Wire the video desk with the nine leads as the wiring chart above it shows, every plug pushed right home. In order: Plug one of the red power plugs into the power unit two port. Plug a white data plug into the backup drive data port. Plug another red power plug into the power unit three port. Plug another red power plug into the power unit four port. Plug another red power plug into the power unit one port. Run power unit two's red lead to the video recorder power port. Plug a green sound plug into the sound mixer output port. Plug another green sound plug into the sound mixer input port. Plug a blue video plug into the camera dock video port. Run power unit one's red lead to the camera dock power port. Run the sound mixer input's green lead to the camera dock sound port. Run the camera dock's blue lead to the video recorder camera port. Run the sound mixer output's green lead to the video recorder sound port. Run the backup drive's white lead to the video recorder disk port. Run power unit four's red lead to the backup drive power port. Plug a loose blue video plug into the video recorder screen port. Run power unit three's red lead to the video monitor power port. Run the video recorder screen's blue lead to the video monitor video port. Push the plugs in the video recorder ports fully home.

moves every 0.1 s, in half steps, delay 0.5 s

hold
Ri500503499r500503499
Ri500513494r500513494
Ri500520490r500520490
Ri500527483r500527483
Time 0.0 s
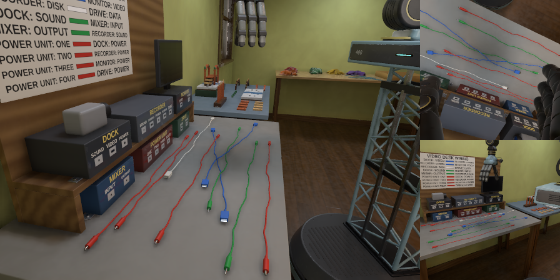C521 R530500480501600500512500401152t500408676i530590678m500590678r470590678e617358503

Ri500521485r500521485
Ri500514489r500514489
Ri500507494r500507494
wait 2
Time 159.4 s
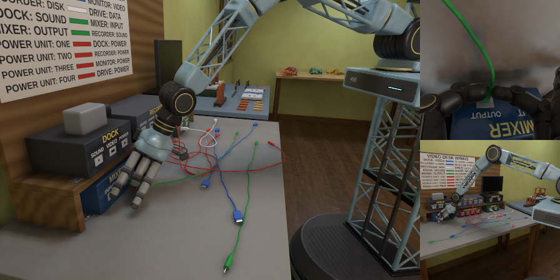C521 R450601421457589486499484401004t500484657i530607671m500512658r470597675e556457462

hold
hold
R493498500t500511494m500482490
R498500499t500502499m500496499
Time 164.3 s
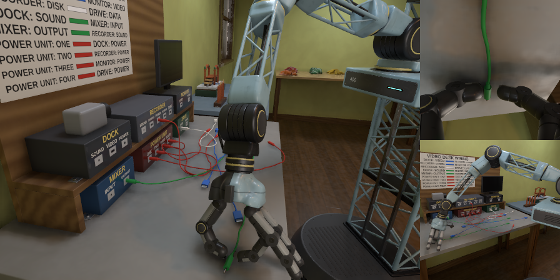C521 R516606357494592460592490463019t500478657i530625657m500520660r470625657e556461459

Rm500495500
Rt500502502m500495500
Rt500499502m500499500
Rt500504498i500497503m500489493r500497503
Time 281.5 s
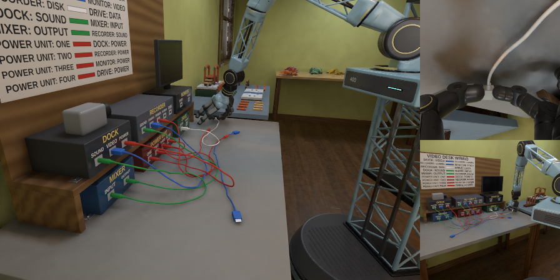C521 R512601603470589535412488455010t500480656i530603672m500514659r470594677e568436539

hold
R501496498
R506480494500496500500t500508495i500502499r500502499
R515462486500490500500
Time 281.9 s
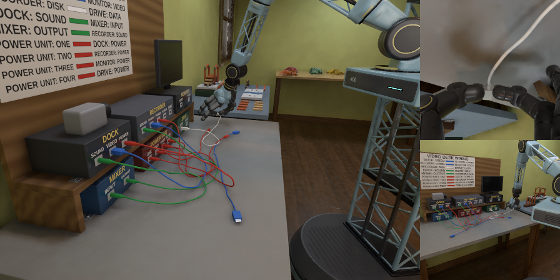C521 R514596602470589535412488455011t500480657i530592677m500514660r470590678e570432538

R540458463499482497500t500509494m500488494r500502499e544444511
R562466439500476496500e551440511
R572478422500474496500t500511493i500501500m500485492
R572486414500472496500t500513492m500482490
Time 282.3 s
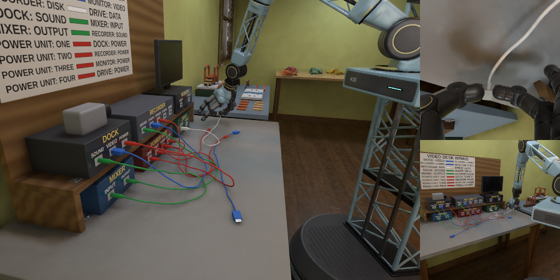C521 R514594602470589535412488454011t500480657i530592677m500514660r470592677e571430538

R568492412500472496500t500515491m500479488
R562492407500470496500t500516490m500477486
R549486401500468496500t500518488m500474483
R533478397501466494500
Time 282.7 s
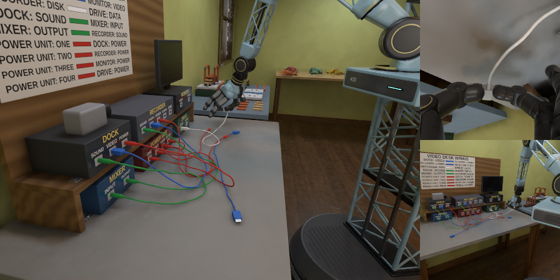C521 R525587590467589530420490440011t500480657i530594676m500514660r470594676e581418539

R506466400501466494500t500520488m500472483
R481456404501466494500t500520487
R457452413500470496500
R439450421500474496500
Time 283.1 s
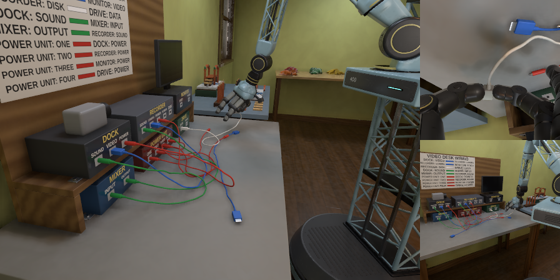C521 R537585573464590524433493426010t500480656i530595676m500514660r470594676e586412537

R426452428502476497500
R421456432502478497500t500518488i500499500m500474484
R420464431501482498500m500474485r500499501
R418470430501484498500t500515491i500498501m500479489r500498501
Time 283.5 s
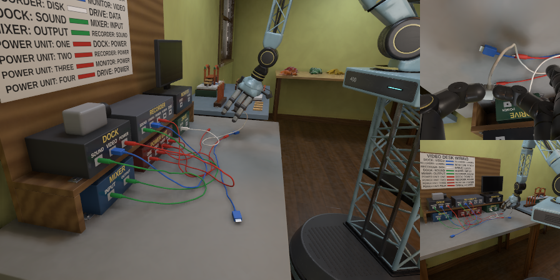C521 R535576550462591516455496411010t500481657i530595676m500514660r470594676e591402523

R419482424501484498500t500512493i500497501m500484493r500497501
R421492420500484500500t500510494i500499501m500487495r500498501
R422502419500486500500r500501500
R423510421500488500500t500511493i500502499m500485493
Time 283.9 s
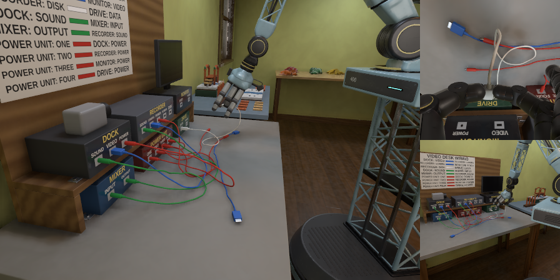C521 R521568537462592511468499405010t500481657i530594676m500514660r470594676e593399515

R414518433502488501500t500509494m500486493
R410524451502488501500t500510493m500484491r500501499
R420520479500490500500m500485492e456544496
R436512500t500511493m500483491e468534507
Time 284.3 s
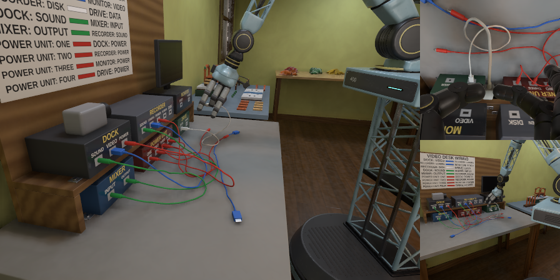C521 R504564521462592508479500402010t500481657i530592677m500514662r470592677e589400507

R464504507t500513491m500479488e482520511
Rt500511493m500483491e495506509
Rt500509494m500486493r500499501
hold
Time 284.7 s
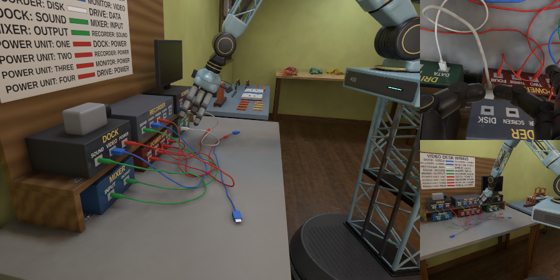C521 R486569509462592505488501401010t500482657i530594676m500515662r470594677e580409500

R498500503502500501500r500500501
R487500506508500502500r500501500
R477498508513502505500
R471498506513502505500t500510493m500484491
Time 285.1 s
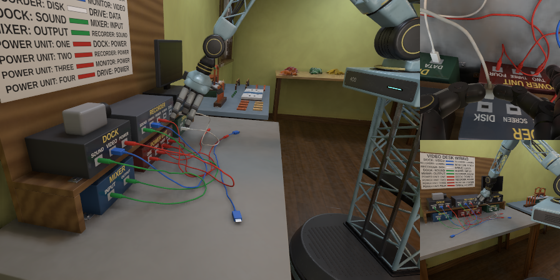C521 R479570509462592504489500401010t500482657i530594676m500514662r470594676e575414501

R473498507510502503500
R479498509m500485492
R484500504t500509494
R486500504502498501500
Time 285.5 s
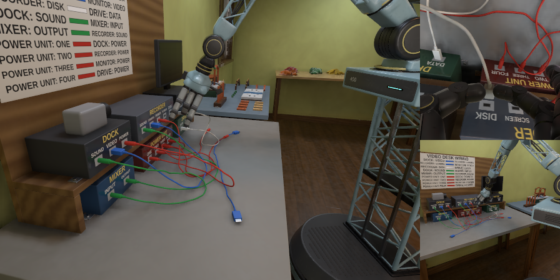C521 R477569511461592508489504401010t500481657i530594676m500514662r470594677e575414499

R482500503502496501500t500510493m500484491
R481500501500494500500t500512492i500501500m500481489
R481500496t500514491m500478487
Rt500516490m500475484
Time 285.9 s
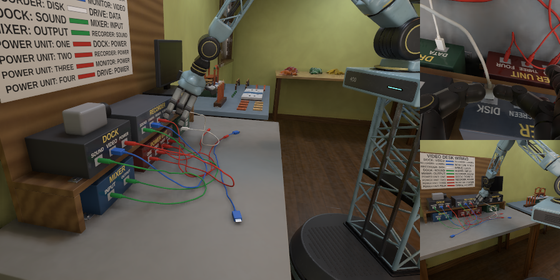C521 R472569512459590513488509401010t500481657i530594676m500515662r470595677e573417491

Rt500517489m500472482
R489500499t500519487m500470480
hold
hold
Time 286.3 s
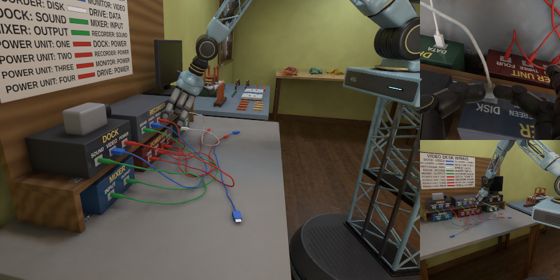C521 R470569512459591512491509401010t500481656i530595676m500515662r470595677e572418492

R488500500501496503500
R486498501501492503500
hold
R487498499500498500500t500518490m500469477
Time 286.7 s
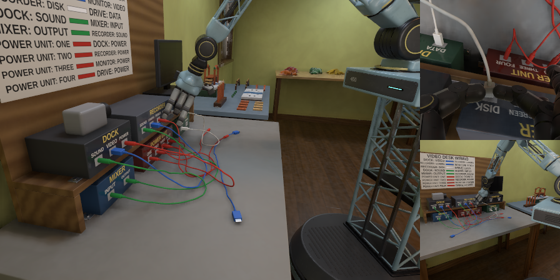C521 R470569512459591512491509401010t500482657i530595676m500514661r470594677e572418493

hold
hold
hold
hold
R489500496
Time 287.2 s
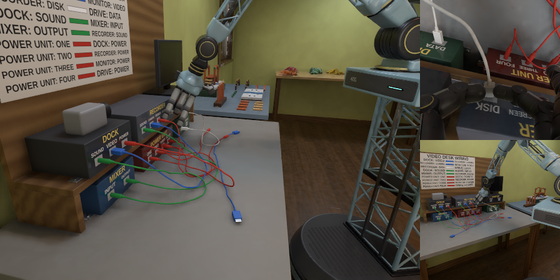C521 R470569512459590511494509401009t500482657i530595676m500514661r470594677e572418495

R489500491
hold
R486500492
hold
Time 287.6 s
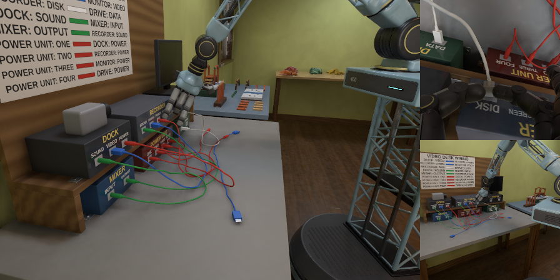C521 R470569512459590511494509401009t500481657i530595676m500514661r470594677e572418495

hold
hold
R494500499t500515491m500477484
R499500502t500505497m500491495
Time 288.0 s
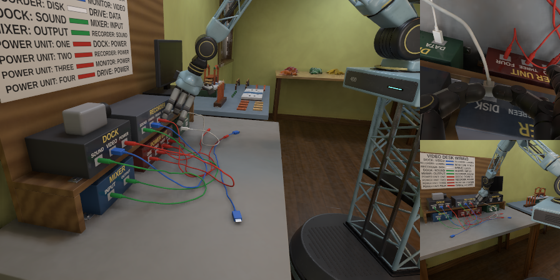C521 R470569512459590511494510401009t500481658i530595676m500513661r470594677e572418494

Rt500499500m500500501
Rm500501500
Rt500499500
R499500502t500498500m500502500
Rt500496500m500504500
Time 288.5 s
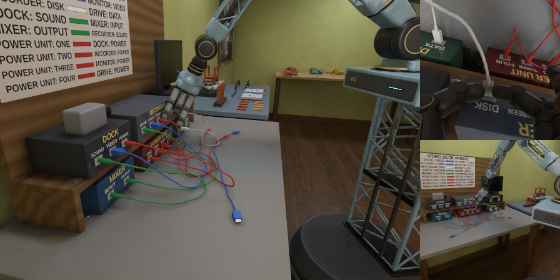C521 R469569512459590511494509401009t500480658i530595676m500513661r470594677e572418494

Rt500494500i500510495m500510500r500507497
Rt500497500i500518490m500508499r500521488
Rt500500499i500519489m500504499
R503500499498500499500t500502500i500516489
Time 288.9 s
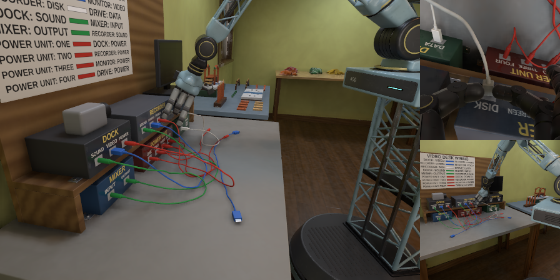C521 R469569512458590511495509401011t500479658i530595676m500514661r470595677e572418494

R509506496489506496500i500512490m500499500r500521483
R516510496476510493500i500509493r500523481
R521514496470512492500r500524480
R519512495472512493500t500501500i500503497m500498500r500518485
